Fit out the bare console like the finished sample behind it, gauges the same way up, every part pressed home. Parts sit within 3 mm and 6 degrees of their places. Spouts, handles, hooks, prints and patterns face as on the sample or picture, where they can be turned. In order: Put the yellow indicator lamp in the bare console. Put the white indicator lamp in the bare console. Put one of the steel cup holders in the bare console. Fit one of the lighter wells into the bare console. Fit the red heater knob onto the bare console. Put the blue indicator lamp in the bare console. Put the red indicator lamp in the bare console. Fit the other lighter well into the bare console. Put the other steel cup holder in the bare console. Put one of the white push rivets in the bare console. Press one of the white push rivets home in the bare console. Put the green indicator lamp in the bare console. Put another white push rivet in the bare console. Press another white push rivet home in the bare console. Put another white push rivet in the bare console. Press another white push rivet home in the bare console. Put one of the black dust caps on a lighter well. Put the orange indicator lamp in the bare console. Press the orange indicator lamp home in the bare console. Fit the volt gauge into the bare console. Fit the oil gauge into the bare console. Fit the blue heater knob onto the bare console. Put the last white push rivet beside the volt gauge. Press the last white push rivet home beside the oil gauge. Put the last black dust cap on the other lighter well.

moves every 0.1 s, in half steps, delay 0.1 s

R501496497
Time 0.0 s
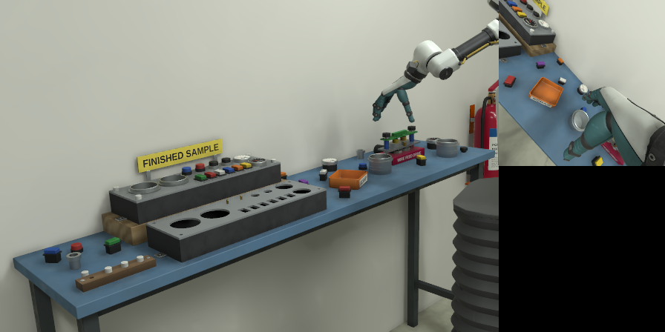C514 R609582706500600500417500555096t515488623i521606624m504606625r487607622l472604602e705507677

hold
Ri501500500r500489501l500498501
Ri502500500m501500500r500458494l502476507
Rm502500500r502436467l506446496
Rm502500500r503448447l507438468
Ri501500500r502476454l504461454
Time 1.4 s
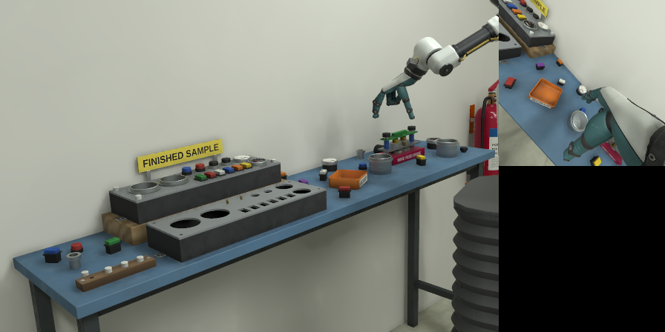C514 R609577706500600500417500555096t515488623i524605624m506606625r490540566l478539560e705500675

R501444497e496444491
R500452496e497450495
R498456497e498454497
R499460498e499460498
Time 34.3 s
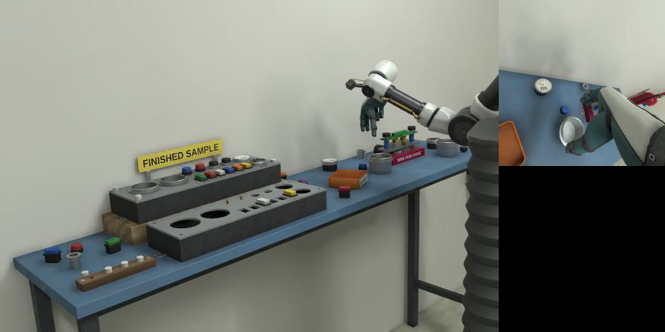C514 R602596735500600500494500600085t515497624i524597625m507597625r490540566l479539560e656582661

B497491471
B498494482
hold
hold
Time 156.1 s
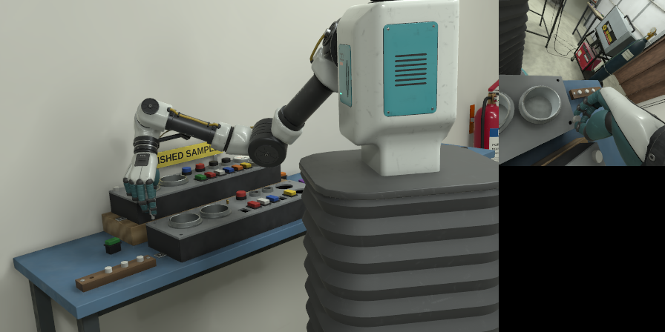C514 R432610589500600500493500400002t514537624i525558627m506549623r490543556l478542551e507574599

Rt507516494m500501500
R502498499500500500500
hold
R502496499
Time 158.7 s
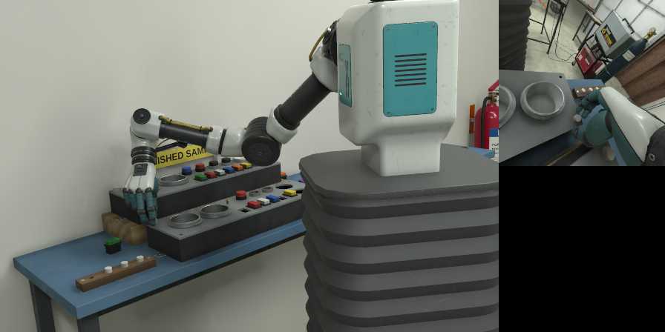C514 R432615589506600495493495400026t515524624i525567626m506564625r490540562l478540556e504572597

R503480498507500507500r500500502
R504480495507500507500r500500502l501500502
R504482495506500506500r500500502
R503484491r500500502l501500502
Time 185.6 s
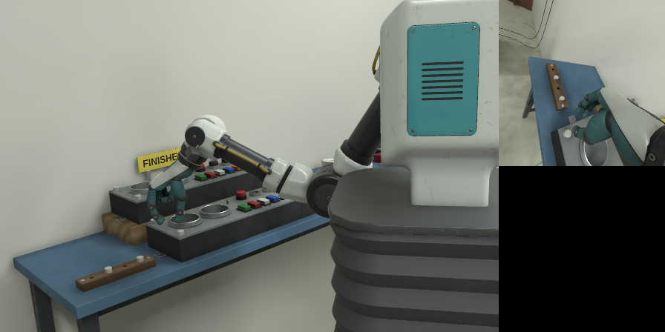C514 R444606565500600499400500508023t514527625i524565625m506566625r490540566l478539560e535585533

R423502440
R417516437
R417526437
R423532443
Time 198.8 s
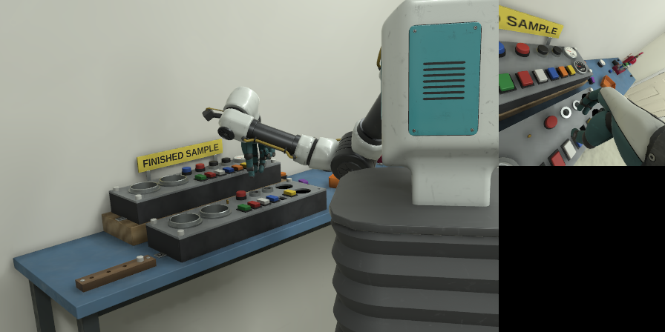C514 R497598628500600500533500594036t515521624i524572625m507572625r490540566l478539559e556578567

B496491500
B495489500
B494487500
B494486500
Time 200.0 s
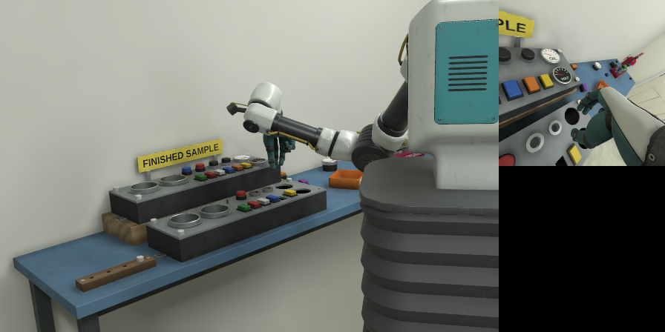C514 R514598648500600500533500594036t515521624i524572625m507572625r490540566l478539559e572578587

B486469500
B485468500
B485467500
B485465500
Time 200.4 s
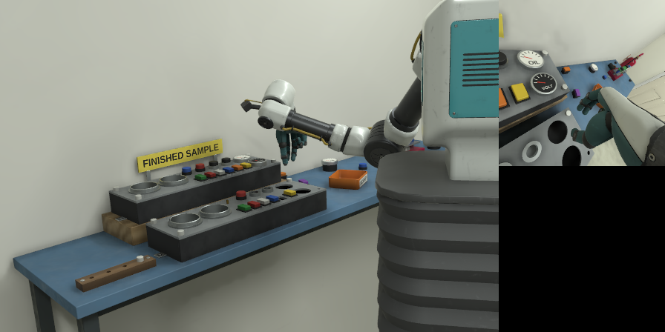C514 R524598660500600500533500594036t515521624i524572625m507572625r490540566l478539559e582578600

B484464500
B483463500
B483462500
B482461500
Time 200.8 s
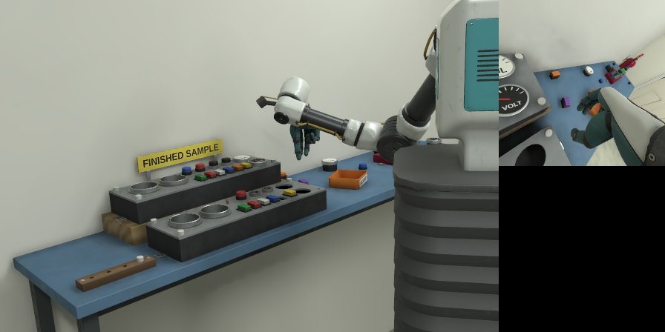C514 R535598674500600500533500594036t515521624i524572625m507572625r490540566l478539559e593578613

B482460500
B482460500
B481459500
B481458500
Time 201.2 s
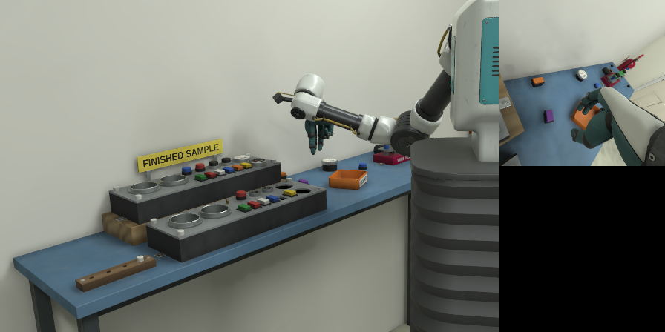C514 R547598690500600500533500594036t515521624i524572625m507572625r490540566l478539559e605578629

B481458500
B481457500
B481458500
B481458500
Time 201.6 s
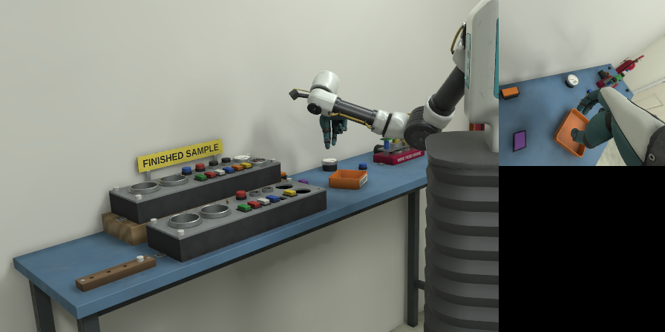C514 R560598706500600500533500594036t515521624i524572625m507572625r490540566l478539559e618578645

B481458500
B481457500
B481458500
B481458500
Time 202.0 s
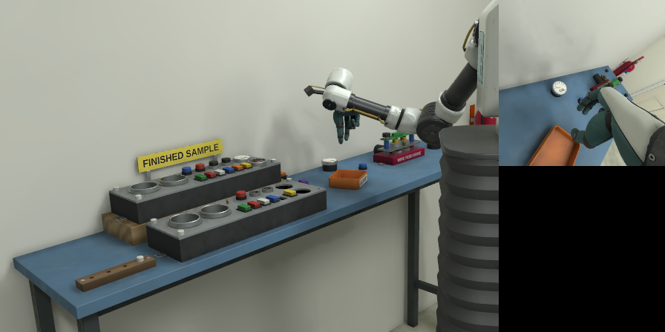C514 R573598722500600500533500594036t515521624i524572625m507572625r490540566l478539559e631578661

B481458500
B481459500
B482461500
B482460500
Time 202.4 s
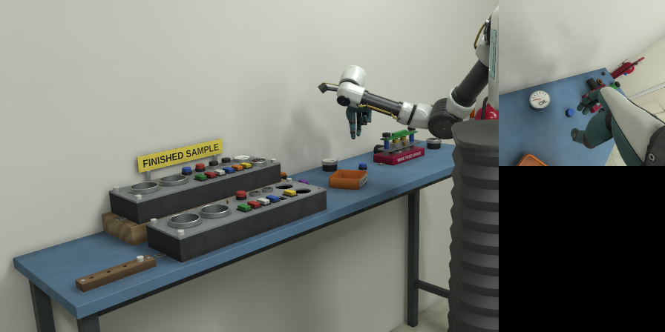C514 R586598737500600500533500594036t515521624i524572625m507572625r490540566l478539559e643578676

B483461500
B483462500
B483463500
B484465500
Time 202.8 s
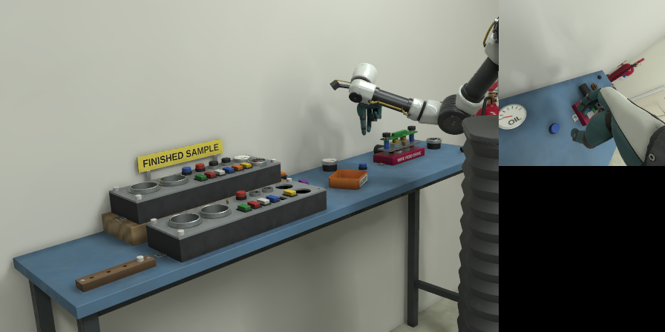C514 R597598752500600500533500594036t515521624i524572625m507572625r490540566l478539559e655578691

B485466500
B485467500
B486468500
B487470500
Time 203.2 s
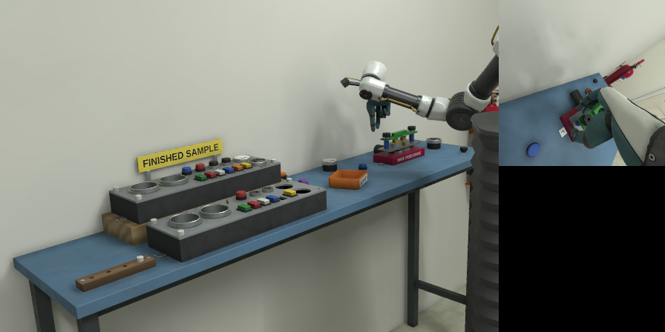C514 R607598764500600500533500594036t515521624i524572625m507572625r490540566l478539559e665578703

B487471500
B487473500
B488475500
B490477500
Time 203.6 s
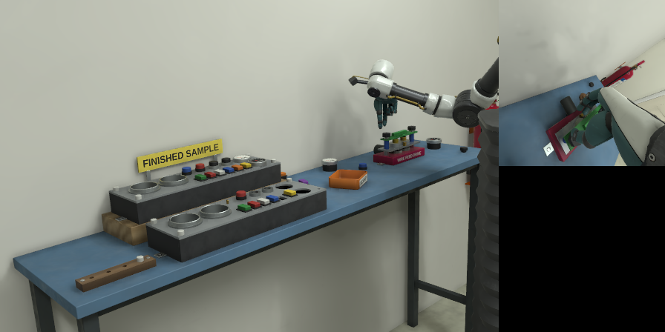C514 R616598775500600500533500594036t515521624i524572625m507572625r490540566l478539559e674578714

B491479500
B491480500
B492482500
B493484500
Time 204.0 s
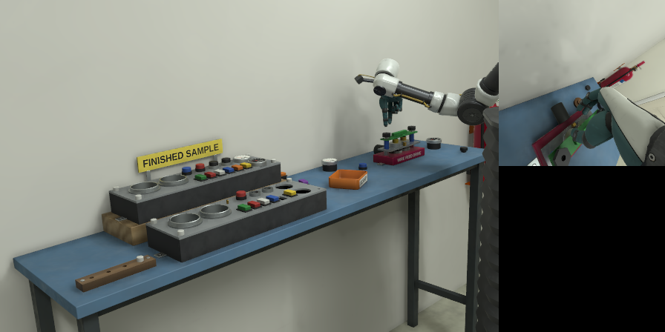C514 R622598782500600500533500594036t515521624i524572625m507572625r490540566l478539559e679578721

B494486500
B494489500
B495491500
B497492500
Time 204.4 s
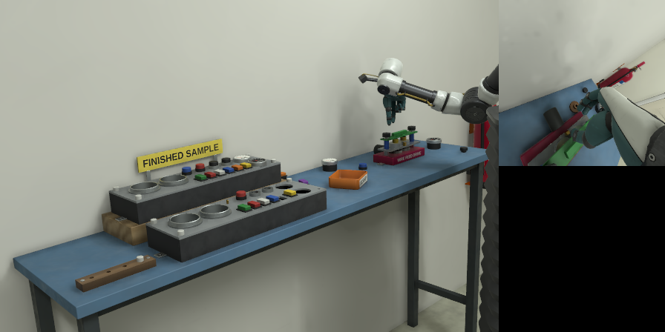C514 R626598787500600500533500594036t515521624i524572625m507572625r490540566l478539559e683578726

B498494500
B498497500
hold
hold
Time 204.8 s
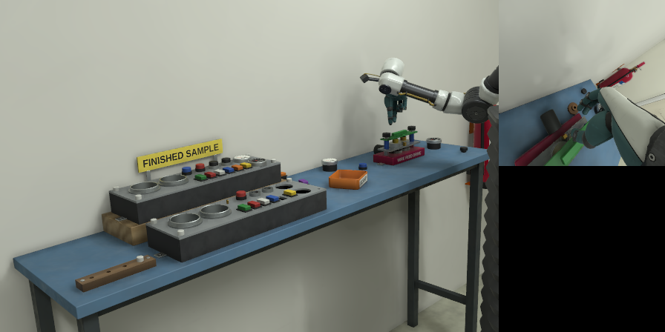C514 R627598788500600500533500594036t515521624i524572625m507572625r490540566l478539559e684578727

hold
hold
hold
hold
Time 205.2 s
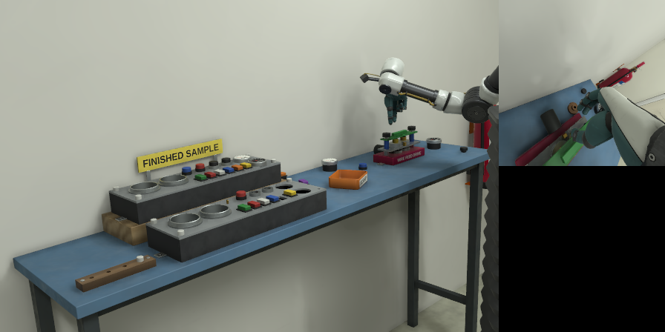C514 R626598788500600500533500594036t515521624i524572625m507572625r490540566l478539559e684578727

hold
hold
R507500507500498500500
R515508524500496500500
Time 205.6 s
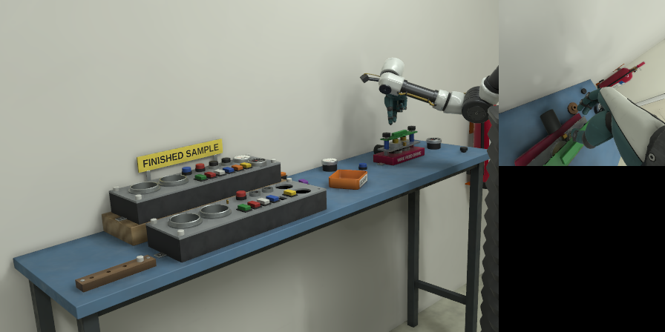C514 R627599789500600500533500595036t515521624i524572625m507572625r490540566l478539559e685578728

R529516545500492500500
R540524562500488500500
R546528575501486502500
R548530578501486502500
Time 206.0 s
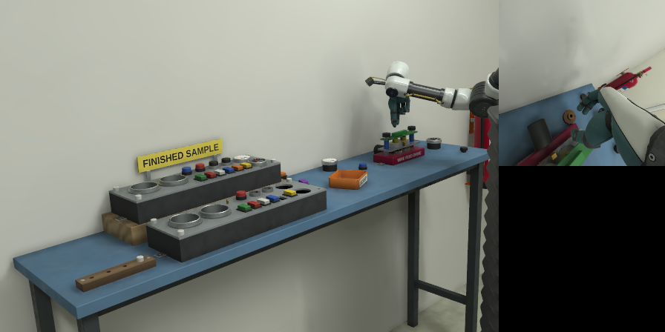C514 R635605802500600500525500597036t515521624i524572625m507572625r490540566l478539559e696574736

R548530578500486500500
R548532578502486499500
R546534575503486501500
R544538572501486502500
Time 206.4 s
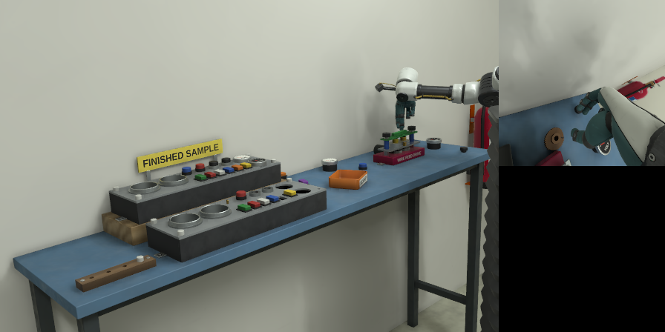C514 R645613820500600500514500599036t515521624i524572625m507572625r490540566l478539559e704568742

R535538558501488502500
R524534541503492501500
R514528522502496499500
R507520507
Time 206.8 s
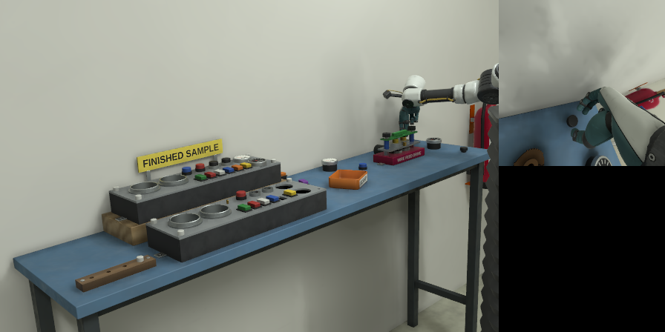C514 R651621830500600499508501600036t515521624i524572625m507572625r490540566l478539559e702566743

R502508499
hold
hold
hold
R501496497
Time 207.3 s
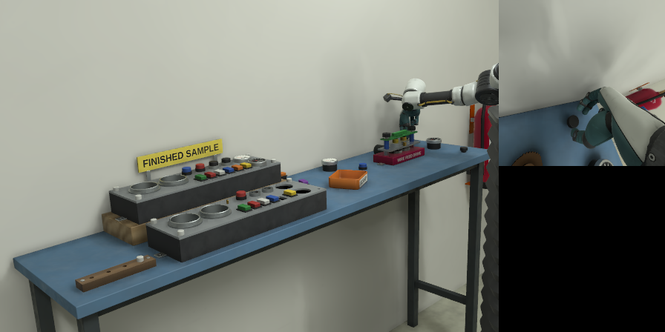C514 R651623831500600500508500600036t515521624i524572625m507572625r490540566l478539559e701567743

R501498497
R501508497
R501520497
R501524497
R500520496
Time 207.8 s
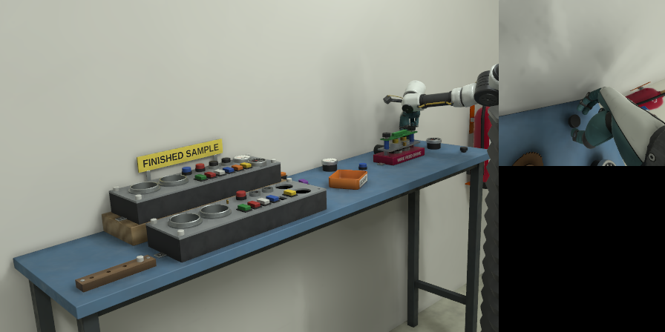C514 R651626831500600500508500600036t515521624i524572625m507572625r490540566l478539559e698568741

R500510496
hold
hold
Rt500506500i500496500m500494500
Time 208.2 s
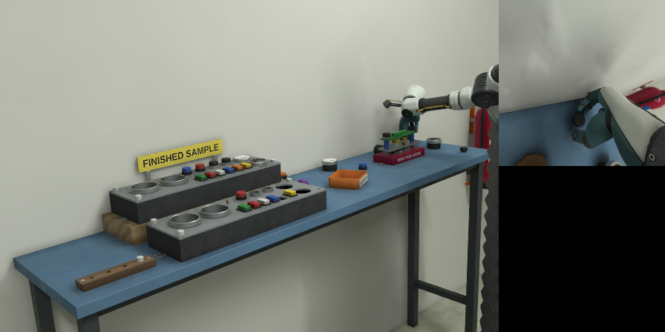C514 R651629831500600500508500600036t515521624i524572625m507572625r490540566l478539559e697569741

Rt500512500i500490500m500488500
R502496499i500490500
Rt500504500i500494500m500495500
Ri500501500m499499499
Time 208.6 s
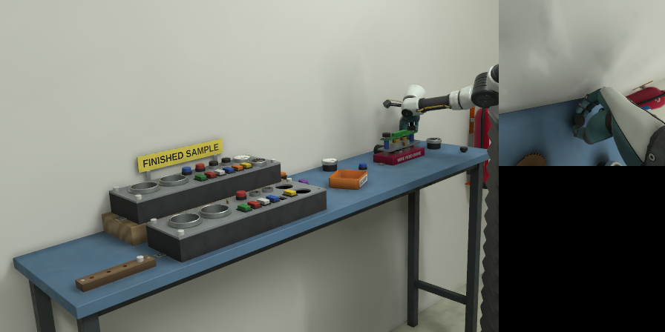C514 R651629831500600500508500600022t515528625i524564625m507564626r490540566l478539559e697568741

Rt501510497i499498499m499495498r500500499l501500499
Rt501519494i499494498m499492496r500500497l501500497
Rt502522492i499490497m500489495
Rr500500497
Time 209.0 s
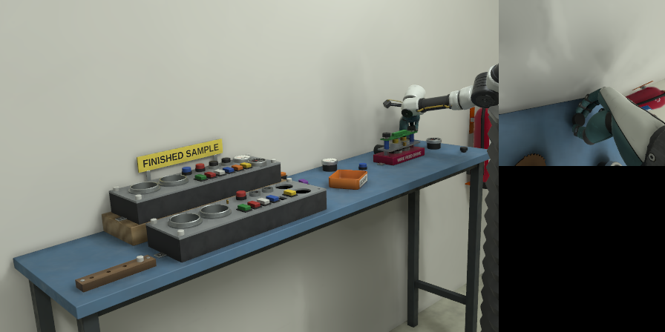C514 R651629831500600500508500600019t516530624i524565625m506564625r490540563l479539557e697568741

Rt501520493m500488495r500500497l501501497
Ri498490497
Rr500500497
Rr500501497l500500498
hold
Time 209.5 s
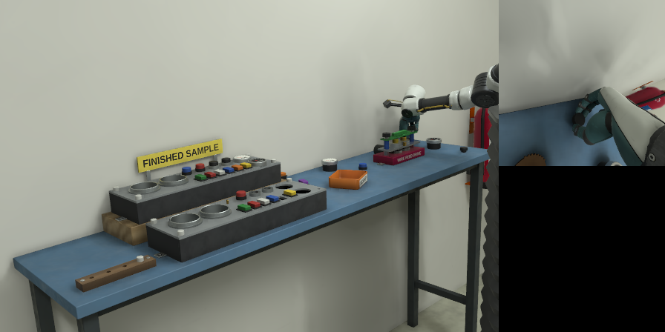C514 R651629831500600500508500600019t516530624i524564625m507564625r490540560l479540554e697568741

hold
R501496494r500501498l500501498
hold
hold
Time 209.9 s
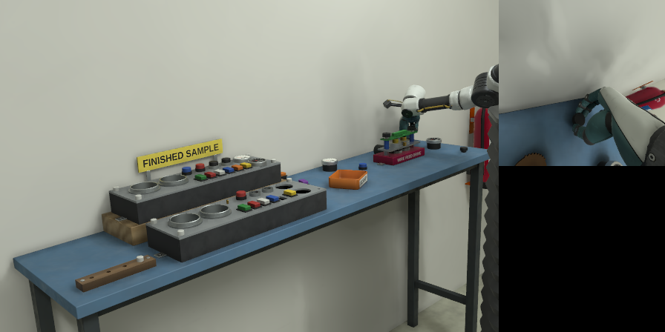C514 R651629831500600500508500600019t516530624i524564625m507564625r490542557l479541551e697569741

Rr499501499l500501499
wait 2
R497480492500498500500
R492464484500496500500
R478456466501490502500
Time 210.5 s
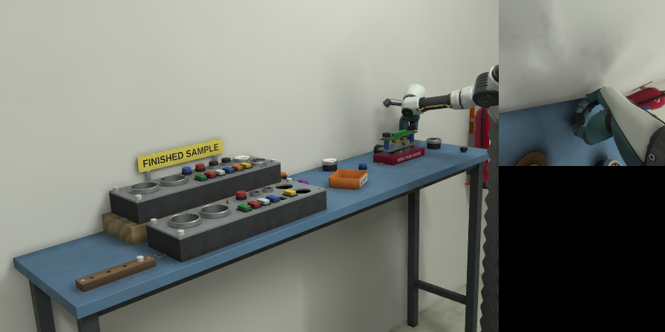C514 R650625829500600500506500600019t516530624i524564625m507564625r490542556l478541551e700568741

R464458445500484500500
R448462427500478500500
R436466420500474500500
R430470417500474500500
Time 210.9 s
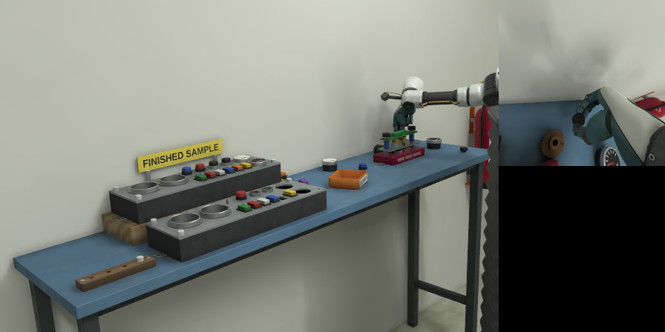C514 R639618815500600501491499600019t516530624i524564625m507564625r490542556l478541551e707570740

R427474416498474501500
R426476415498472501500
R428476415499472498500
R428474415500472500500
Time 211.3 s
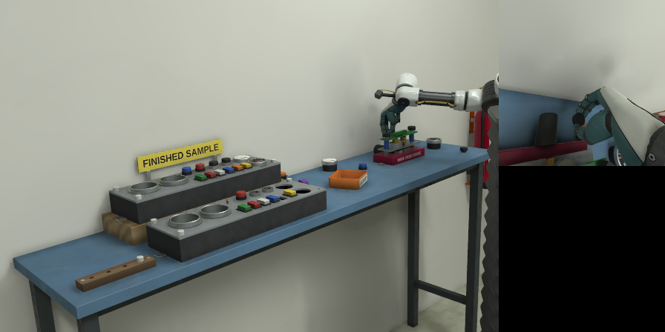C514 R624613797500600500471500596019t516530624i524564625m507564625r490542556l478541551e701577733

R427474416500472500500t500520493r500501499
R430476417500472500500
R427476414498472501500
R428476415498474501500
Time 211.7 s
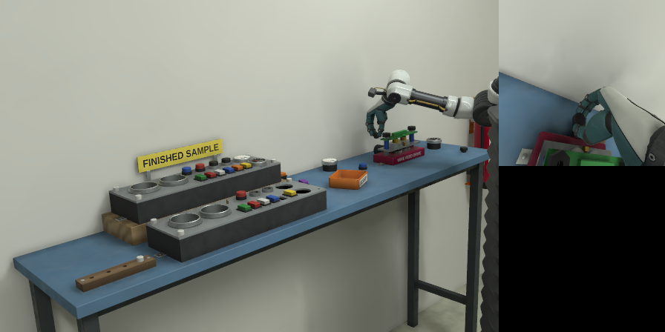C514 R607608778500600500451500587019t515530624i524564625m507564625r490543556l478541551e689583723

R430476417500474500500
R430476417500472500500
R428476415500472500500
R428474415500472500500
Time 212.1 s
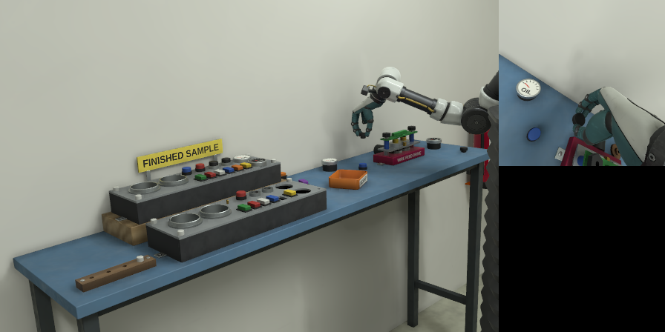C514 R591603760500600500434500575019t515530624i524564625m507564625r490543556l478541551e675585709

R431474416498474501500
R431476416498474501500
R432476418500474500500
R430474417501472502500
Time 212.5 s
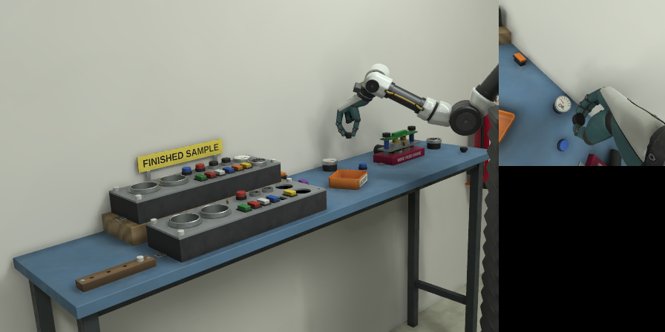C514 R576599742500600500420501560019t515530624i524564625m507564625r490543556l478541551e661582696

R430474417501472502500
R441478427500478500500
R452482441498482501500
R469486460498486501500
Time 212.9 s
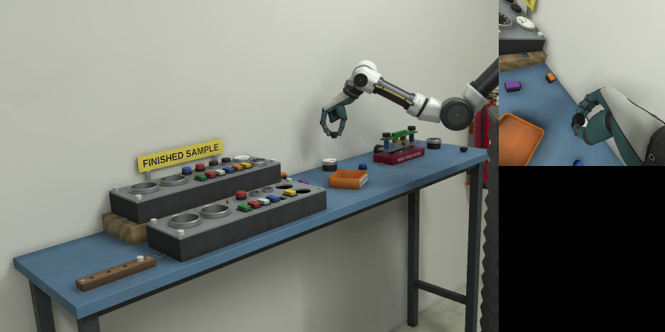C514 R562594726500600500411500545019t515530624i524564625m507564625r490543556l478541551e651577686

R484490475500492500500
R494494487
hold
hold
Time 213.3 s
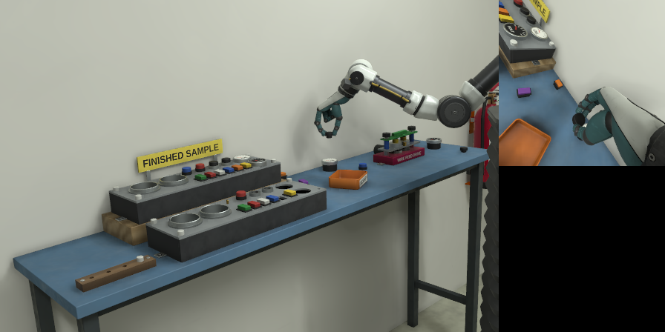C514 R560594723500600500409500542019t515530624i524564625m507564625r490543556l478541551e649575684

hold
B502502503
B508508511
B517517522
B525525533
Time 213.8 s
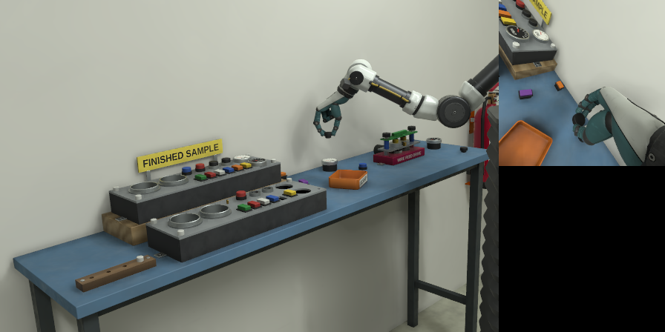C514 R556593719500600499408500540019t515530624i524564625m507564625r490543556l478541551e643575680

B532532542
B536537548
R497498499 B539540552
B539540553
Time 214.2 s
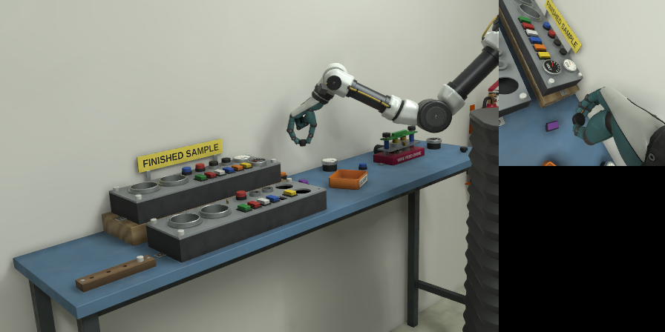C514 R527594687500600500404500527019t515530624i524564625m507564625r490543556l478541551e618575660

Rt501519494i498490497 B537539552
B533535546
B529530540
B523523531
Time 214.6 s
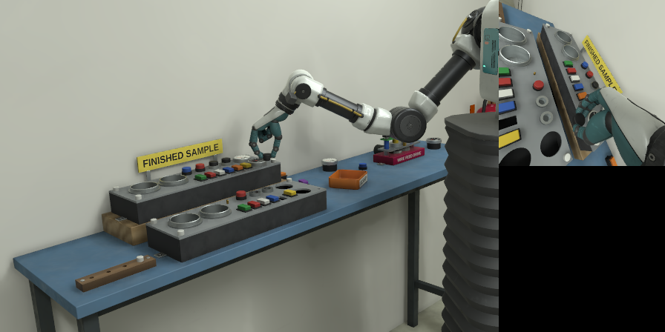C514 R502594648500600500401500512019t515530624i523564625m507564625r490543556l478541551e597575637

B514514519
hold
hold
hold
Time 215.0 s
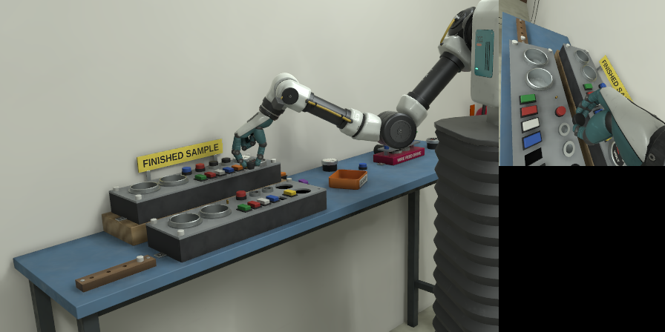C514 R495594634501600500400501507019t515530624i523564625m507564625r490543556l478541551e593576631

hold
hold
hold
hold
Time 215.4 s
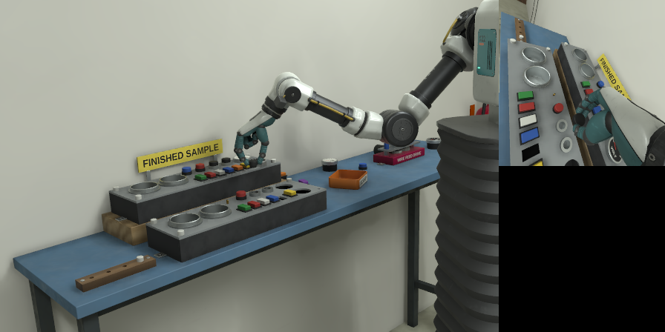C514 R496594636500600500400500507019t515530624i523564625m507564625r490543556l478541551e593575631

hold
hold
hold
R503506498
